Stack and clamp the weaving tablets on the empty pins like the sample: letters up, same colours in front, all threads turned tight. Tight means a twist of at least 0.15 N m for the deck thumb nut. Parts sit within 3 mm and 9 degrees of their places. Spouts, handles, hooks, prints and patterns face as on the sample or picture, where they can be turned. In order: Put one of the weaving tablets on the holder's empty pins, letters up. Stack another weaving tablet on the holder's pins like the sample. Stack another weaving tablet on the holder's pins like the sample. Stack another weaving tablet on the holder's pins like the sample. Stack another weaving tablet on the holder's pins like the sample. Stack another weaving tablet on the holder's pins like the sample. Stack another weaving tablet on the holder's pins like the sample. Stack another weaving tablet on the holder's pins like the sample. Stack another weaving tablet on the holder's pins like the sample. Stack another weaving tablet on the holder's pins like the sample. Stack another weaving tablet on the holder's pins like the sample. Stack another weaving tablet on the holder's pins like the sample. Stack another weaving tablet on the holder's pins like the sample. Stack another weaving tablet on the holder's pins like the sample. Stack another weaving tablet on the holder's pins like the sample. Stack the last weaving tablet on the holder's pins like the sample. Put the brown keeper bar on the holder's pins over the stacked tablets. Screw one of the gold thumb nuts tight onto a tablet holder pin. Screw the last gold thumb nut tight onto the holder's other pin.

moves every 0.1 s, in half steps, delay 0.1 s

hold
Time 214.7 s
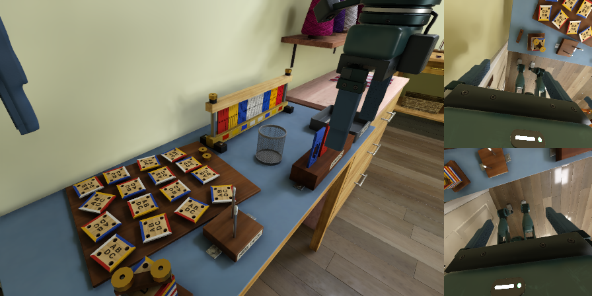C533 R545537318499600500571501570110e613500348 L459517271500600500571500571110e529470245

Le497494493
Le493486482
Le491482474
Le491482474
hold
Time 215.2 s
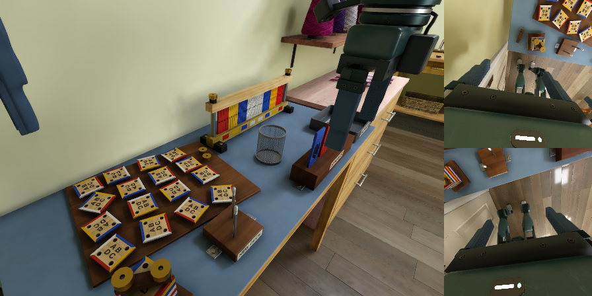C533 R545537318499600500571501570110e613500348 L459517271500600500571500571110e528468242

hold
hold
hold
B502498498
B505494495
B509490492
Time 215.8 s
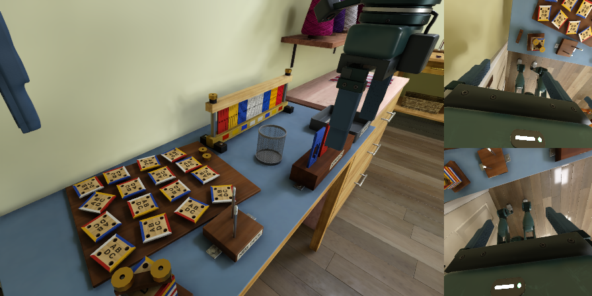C533 R546537319499600500571501570110e613500348 L459517272500600501571499570110e527466241

B512487490
B514483488
B517480485
B520477482
B522474480
